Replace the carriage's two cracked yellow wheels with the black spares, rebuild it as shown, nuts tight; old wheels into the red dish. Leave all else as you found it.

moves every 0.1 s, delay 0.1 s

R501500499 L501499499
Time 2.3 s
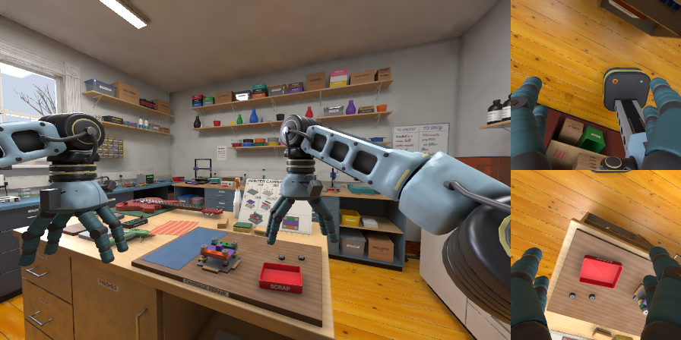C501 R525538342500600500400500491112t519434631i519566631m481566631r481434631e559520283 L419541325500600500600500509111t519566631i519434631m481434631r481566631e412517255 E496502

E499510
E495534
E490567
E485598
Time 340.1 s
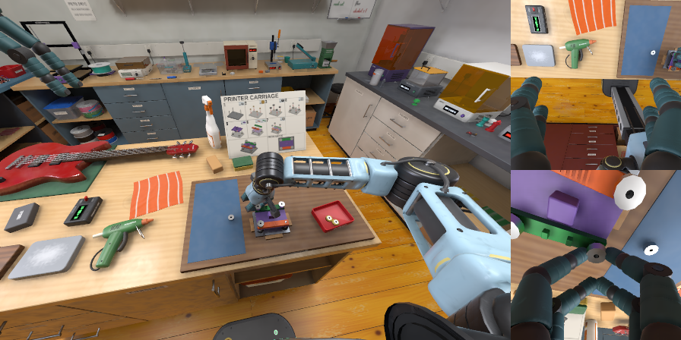C544 R502623334485596525414500449015t519485631i519516631m481506627r481495627e585566307 L409523319500600500598500519111t519566631i519434631m481434631r481566631e410500248 E490545

hold
R500499499500498500500t500507498i500489496m500496498r500504498
R500498498500492500500t500501500i500501500m500500501r500501500
R498497497500473500500t500498500i500502500m500502500r500498500
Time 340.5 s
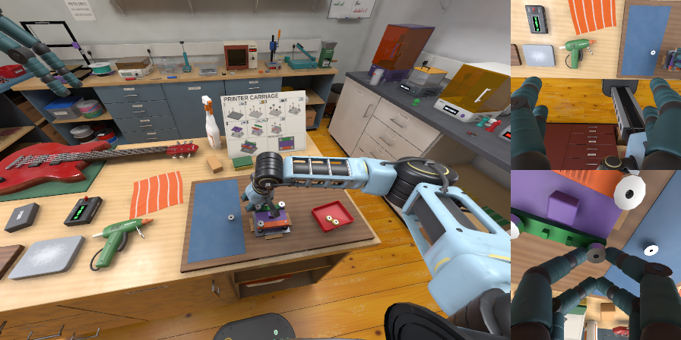C544 R502623334485596525415500447016t519485631i519517631m481507628r481494628e585566307 L409523319500600500598500519111t519566631i519434631m481434631r481566631e409500248 E490545

R496495495500452500500t500496500i500504500m500504500r500496500
R496495493500437500500t500493500i500506500m500509501r500490501
R497495492500430501500t500494499m500511502r500488502e507493498
R498497492500428501500t500497500i500502500m500510503r500489503
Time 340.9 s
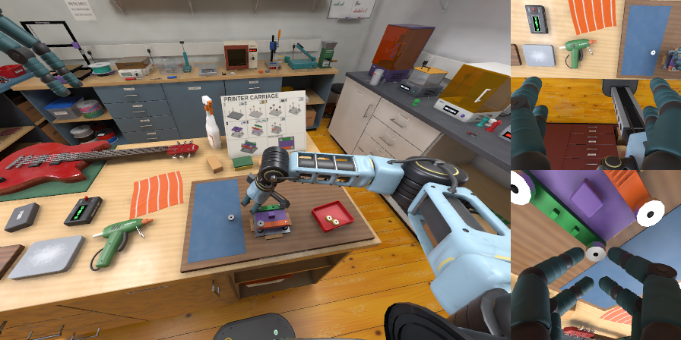C544 R500622332476596514452500412027t519479631i519522631m481513628r481488628e588565307 L409523319500600500598500519111t519566631i519434631m481434631r481566631e410500249 E490545

R499498492500427501500m500507502
R501499492500427501500r500496501
R503499491500426501500m500503501r500497501
R504499491499426501500
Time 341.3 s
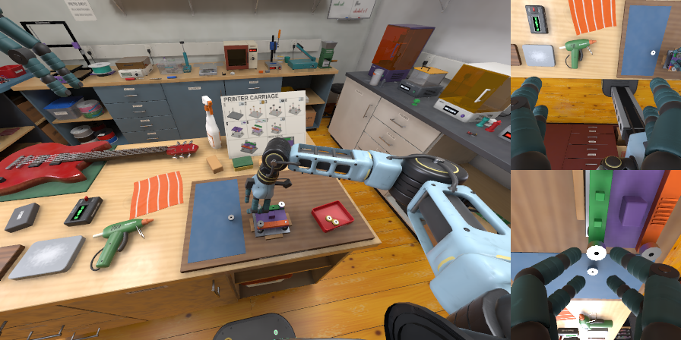C544 R500621329474596488541500409029t519477631i519523631m481521631r481479631e586564308 L409523319500600500598500519111t519566631i519434631m481434631r481566631e409500248 E490545

R506499492499426501500
R506499494500426500500
R507499496500426500500
R508499497500426500500
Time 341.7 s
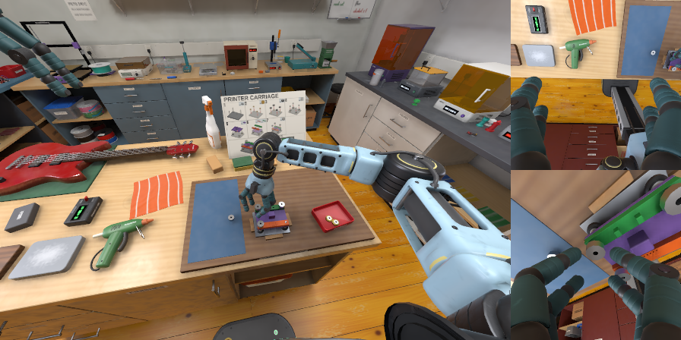C544 R502621327489596473592500460029t519477631i519523631m481522631r481478631e580564310 L409523319500600500598500519111t519566631i519434631m481434631r481566631e409500248 E490545

R509499499500426500500
R509499500500426500500
R508499502500426500500
R507499504499426500500
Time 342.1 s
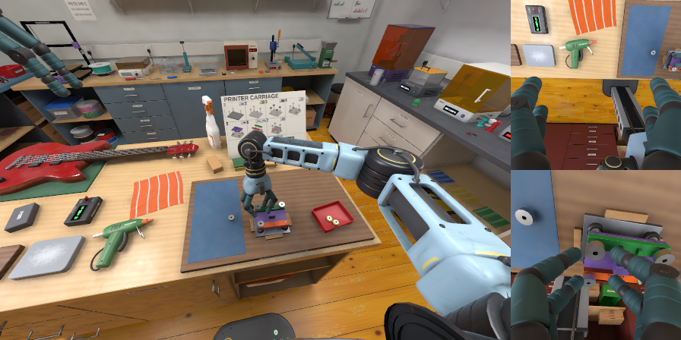C544 R506621327515596475586500551029t519477631i519523631m481522631r481478631e569562312 L409523319500600500598500519111t519566631i519434631m481434631r481566631e410500248 E490545

R506499505499427500500
R505499506500427500500
R504499506500427500500
R502500507500426500500
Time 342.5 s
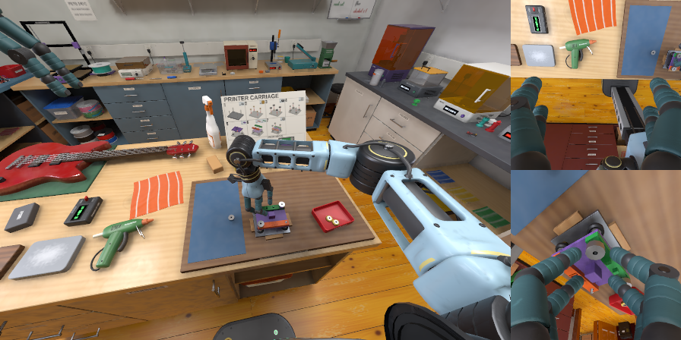C544 R508621330528596494520500598029t519477631i519523631m481522631r481478631e566559313 L409523319500600500598500519111t519566631i519434631m481434631r481566631e410500248 E490545

R500500507500426499500
R498500507500426499500
R497501506500427500500
R496503505500427500500
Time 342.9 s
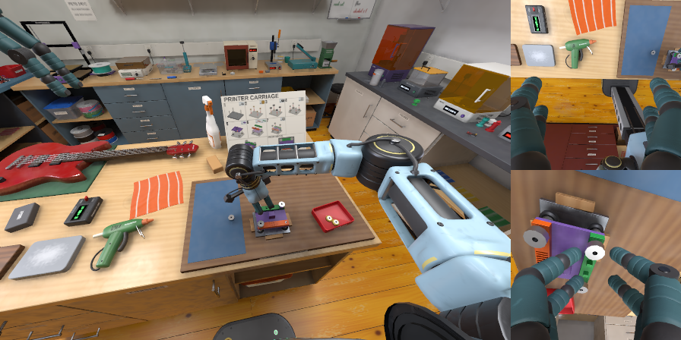C544 R507622333525596515449500586029t519477631i519523631m481522631r481478631e568557313 L409523319500600500598500519111t519566631i519434631m481434631r481566631e410500248 E490545

R495503504500430500500
R496503502500450500500
R498501500500472500500
hold
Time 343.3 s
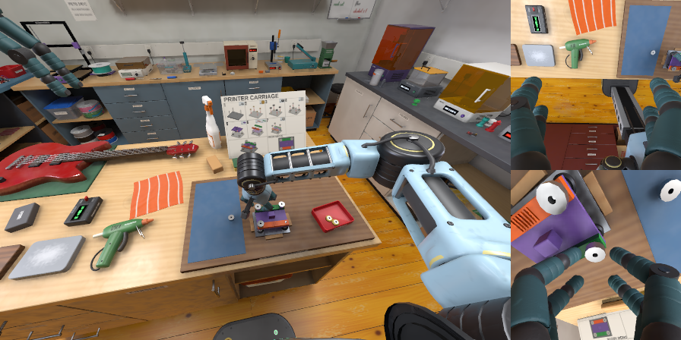C544 R505623334509596528405500530029t519477631i519523631m481522631r481478631e575554312 L409523319500600500598500519111t519566631i519434631m481434631r481566631e409500248 E490545

hold
hold
hold
R500500499500498500500t500505500i500495500m500494500r500506500
R500500499500496500500
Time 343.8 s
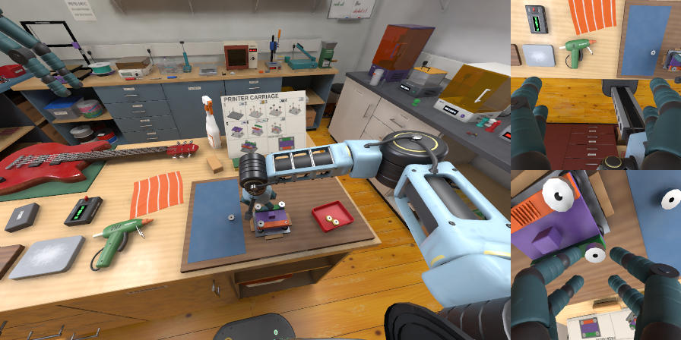C544 R505623334508596528404500527029t519477631i519523631m481522631r481478631e575554312 L409523319500600500598500519111t519566631i519434631m481434631r481566631e410500248 E490545

Rt500505500i500495500m500494500r500506500
Rt500505500i500495500m500494500r500506500
Rt500501500i500499500m500499500r500501500
R501499499500504500500t500504498i500493497m500494497r500506497
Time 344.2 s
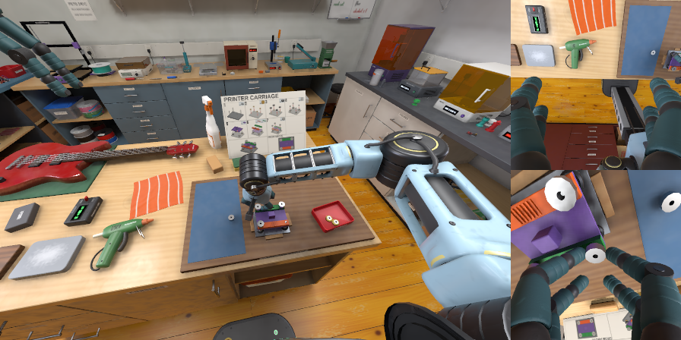C544 R505623334507596528403500524018t519483631i519517631m481516631r481484631e575554312 L409523319500600500598500519111t519566631i519434631m481434631r481566631e409500248 E490545

R503500498500524500500t500510496i500485494m500487494r500513494
R505500497500546500500t500514494i500479491m500481491r500519491
R506500495501563500500
R506500494501571500500t500514495i500480491
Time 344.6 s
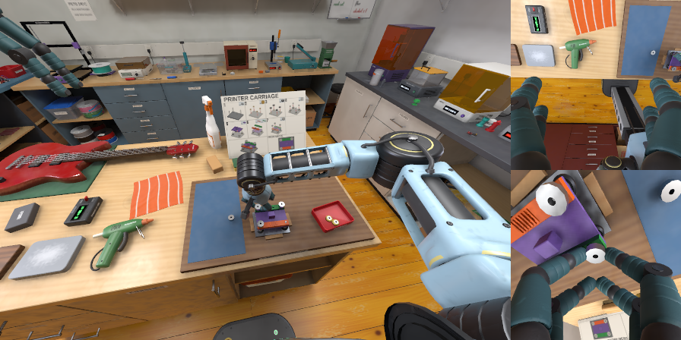C544 R506623334513596526410500544015t519484631i519515631m481506627r481494627e573555312 L409523319500600500598500519111t519566631i519434631m481434631r481566631e409500248 E490545

R505500492501574500500
R503499491500574500500
R502499491500574500500
R500499491500574500500e493508500
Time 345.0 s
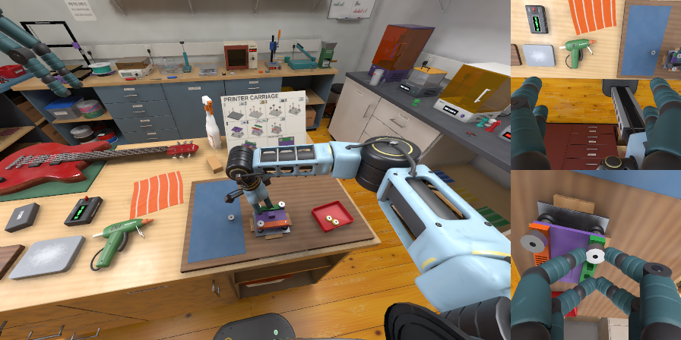C544 R508623331528596505481500598015t518484631i519515631m481506627r481494627e566559313 L409523319500600500598500519111t519566631i519434631m481434631r481566631e409500248 E490545

R498500491500575500500
R497500492501575500500
R495500493500575500500
R494500494500574500500
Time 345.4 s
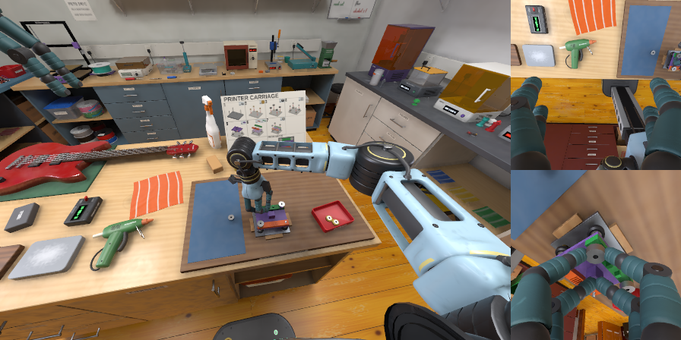C544 R507623328525596485552500585015t518484631i519515631m481506627r481494627e566561313 L409523319500600500598500519111t519566631i519434631m481434631r481566631e409500248 E490545

R493500496500574500500
R493500497500575500500
R492499499500575500500
R492499501500575500500
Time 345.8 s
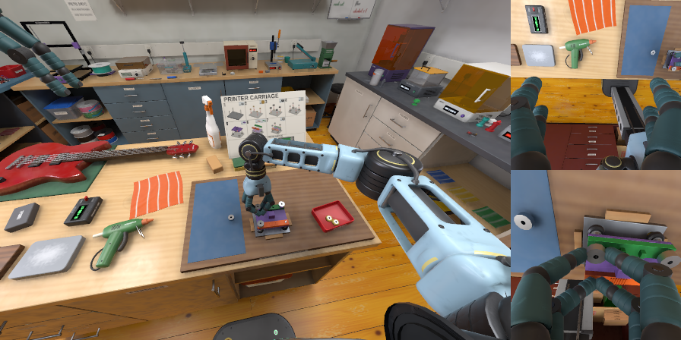C544 R504623327502596472600500507015t518485631i519516631m481506627r481494627e574565311 L409523319500600500598500519111t519566631i519434631m481434631r481566631e409500249 E490545

R493499503499575500500
R494499504499575501500
R495500505500574501500
R496500506500574501500
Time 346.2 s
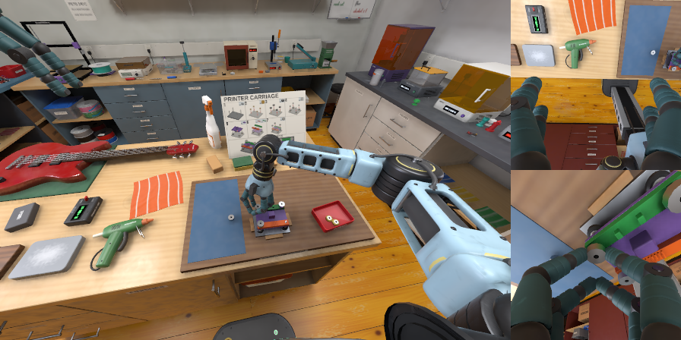C544 R501623328480596480571500429015t518485631i519516631m481506627r481494627e583566308 L409523319500600500598500519111t519566631i519434631m481434631r481566631e410500249 E490545

R498500507500574501500e518497493
R500499507500575501500
R501499507500575501500
R503499507500575501500
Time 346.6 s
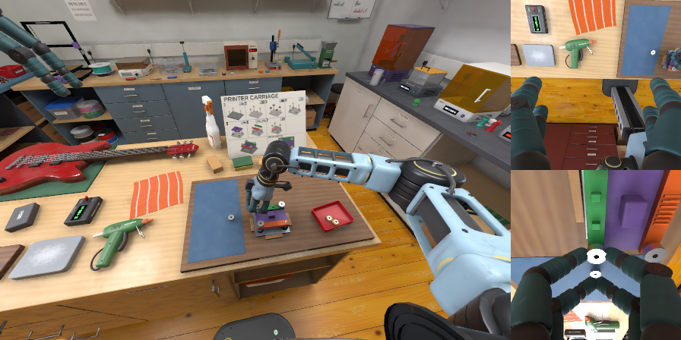C544 R500623331472596502495501400015t518485631i519516631m481506627r481494627e589566306 L409523319500600500598500519111t519566631i519434631m481434631r481566631e410500249 E490545

R504500506500574501500
R505499505500571501500
R504499503500551501500
R502499501501529501500
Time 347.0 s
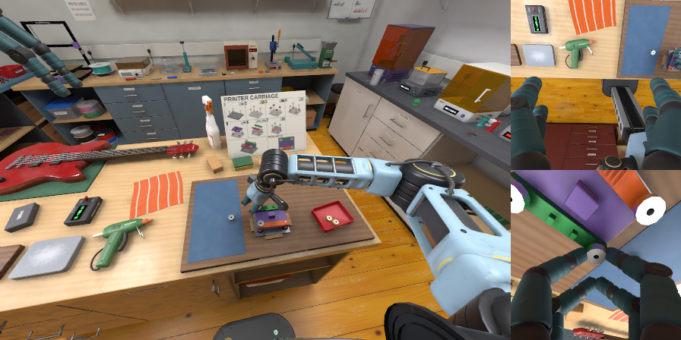C544 R501623334482596522424500435015t518485631i519516631m481506627r481494627e586567307 L409523319500600500598500519111t519566631i519434631m481434631r481566631e410500249 E490545

hold
R500499499500504500500
hold
hold
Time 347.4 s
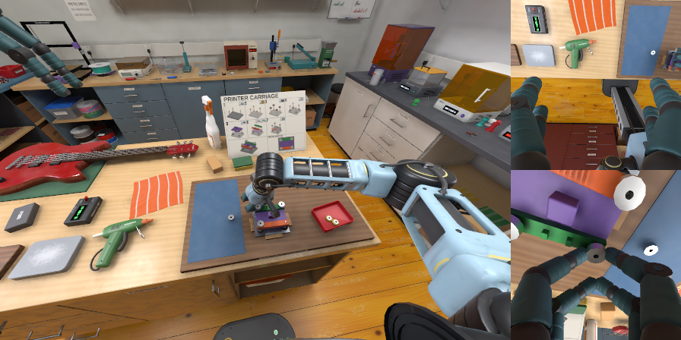C544 R502623334485596525414500449015t519485631i519516631m481506627r481494627e585568307 L409523319500600500598500519111t519566631i519434631m481434631r481566631e409500248 E490545

R500499499500498500500t500507498i500489496m500494498r500506498
R499498499500493500500t500501500i500501500m500501500r500501500
R498496497500473500500t500498500i500502500m500502500r500498500
R496495495500452500500t500496500i500504500m500504500r500496500e509491498
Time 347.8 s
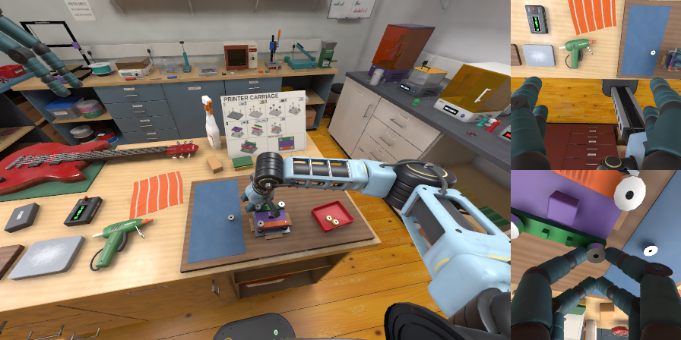C544 R502623334485596525415500447016t519484631i519517631m481506628r481494628e585568307 L409523319500600500598500519111t519566631i519434631m481434631r481566631e409500248 E490545

R496495494500437500500t500494500i500506500m500509501r500490501
R497495493500430500500t500494499i500505500m500511502r500489502
R499497492500428501500t500497500i500502500m500510503r500490503
R500498491500427501500m500507502r500493502
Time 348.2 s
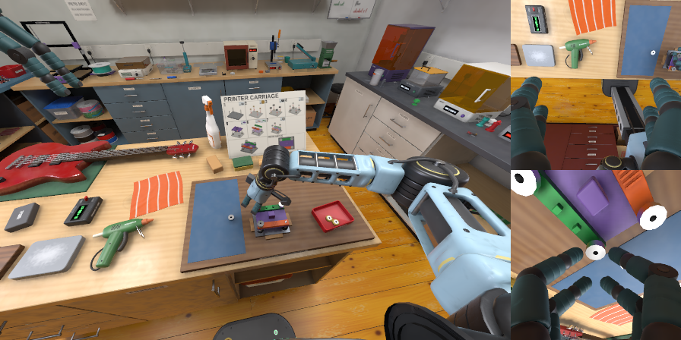C544 R500622332474596511461500408028t519478631i519522631m481514629r481486629e588565307 L409523319500600500598500519111t519566631i519434631m481434631r481566631e410500249 E490545

R501499491500426501500m500505501r500495501
R502499491500426501500
R504499492500425501500
R505499493500426501500
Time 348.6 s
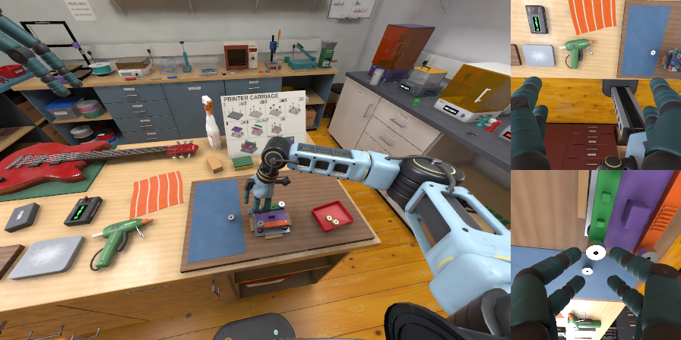C544 R500621329474596488542500409029t519477631i519522631m481522631r481479631e586565308 L409523319500600500598500519111t519566631i519434631m481434631r481566631e409500248 E490545

R507499494500426500500
R508499495500426500500
R509499497500426500500
R509499499500426500500
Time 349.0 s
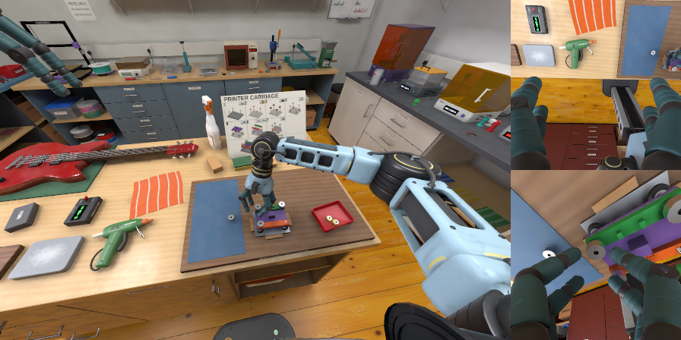C544 R503621327495596472598500481029t519477631i519522631m481522631r481478631e575564311 L409523319500600500598500519111t519566631i519434631m481434631r481566631e410499248 E490545

R508499501500426500500
R508499502500426499500
R507499504500426499500
R506499505500426499500
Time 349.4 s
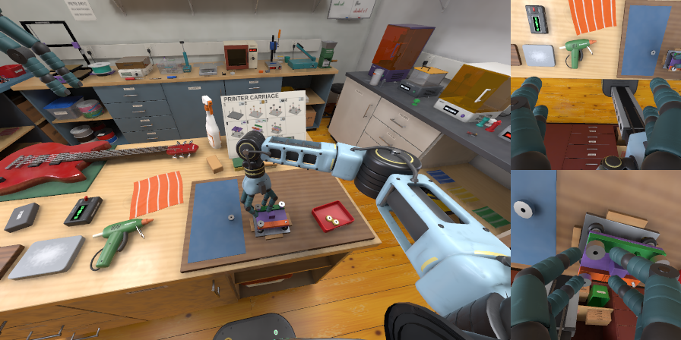C544 R506621328518596477580500560029t519477631i519522631m481522631r481478631e567562312 L409523319500600500598500519111t519566631i519434631m481434631r481566631e410499248 E490545

R505499506500426500500
R503499506500426500500
R502500507500426499500
R500500507500427499500
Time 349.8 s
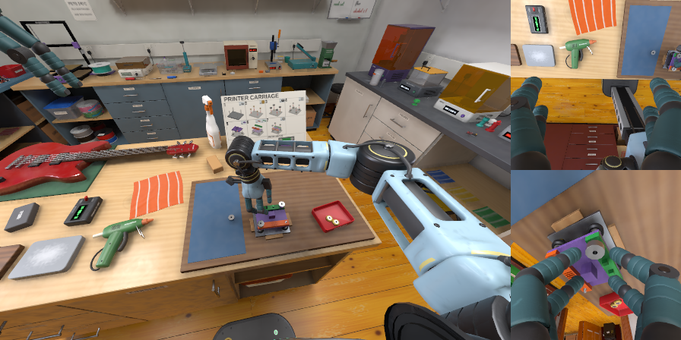C544 R508621330529596498508500600029t519477631i519522631m481522631r481478631e566559313 L409523319500600500598500519111t519566631i519434631m481434631r481566631e410500248 E490545

R498501507500427499500
R497501506500427499500
R496503505499426499500
R495503503499430500500
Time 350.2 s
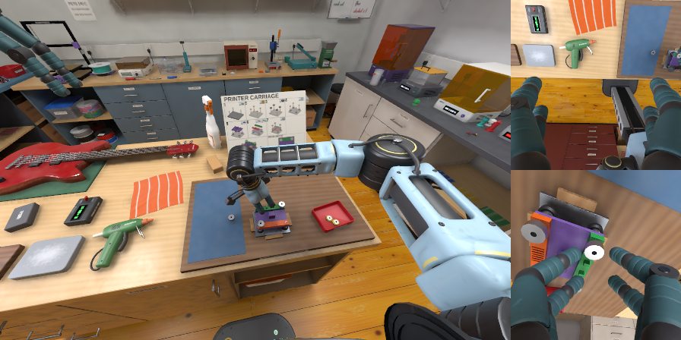C544 R507622333523596518440500580029t519477631i519522631m481522631r481478631e569556313 L409523319500600500598500519111t519566631i519434631m481434631r481566631e410500248 E490545

R496503502500449500500
hold
R500500500500489500500
hold
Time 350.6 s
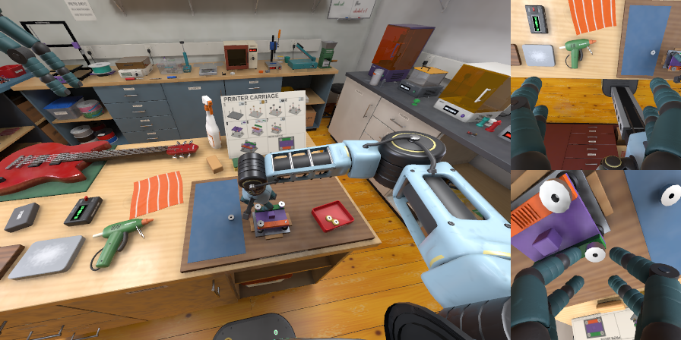C544 R505623335508596528404500528029t519477631i519522631m481522631r481478631e575554312 L409523319500600500598500519111t519566631i519434631m481434631r481566631e409500249 E490545

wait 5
R501500499
hold
hold
R501500498500498500500t500505500i500495500m500491500r500509500
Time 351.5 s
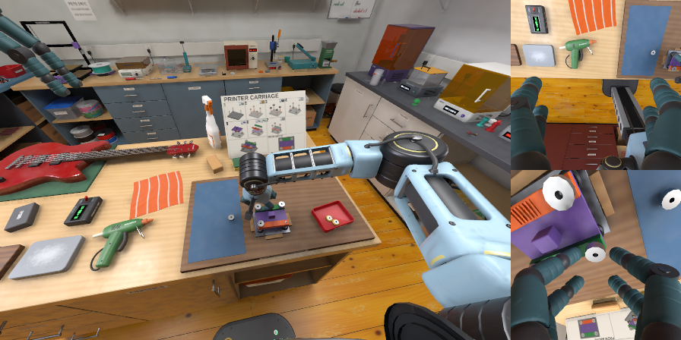C544 R505623335508596528404500526029t519477631i519522631m481522631r481478631e575554312 L409523319500600500598500519111t519566631i519434631m481434631r481566631e410500248 E490545

R501501498500496500500
Rt500505500i500495500m500496500r500504500
Rt500505500i500495500m500496500r500503500
Rt500503500i500499500m500500501r500500501
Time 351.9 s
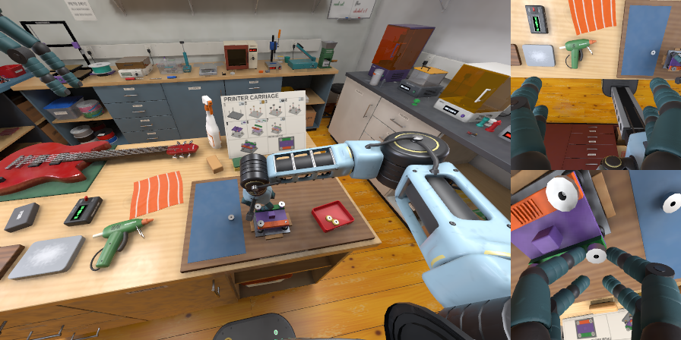C544 R505623334507596528403500523018t519483631i519518631m481515631r481485631e576555312 L409523319500600500598500519111t519566631i519434631m481434631r481566631e410500248 E490545

R501500499501504500500t500504498i500494498m500494498r500506498
R503500498500523500500t500508496i500485494m500487494r500513494
R505500497500546500500t500513494i500478490m500481490r500520490
R506500495500563500500t500512495i500479491m500485493r500515493
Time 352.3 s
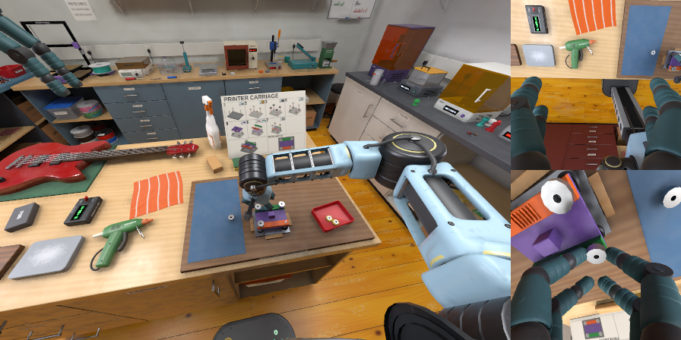C544 R506623334513596526410500543015t519485630i519516631m481506627r481494627e573555312 L409523319500600500598500519111t519566631i519434631m481434631r481566631e410500248 E490545

R506500493501571500500t500513495i500479491
R505499492501574500500
R504499491501574500500
R502499491500574500500
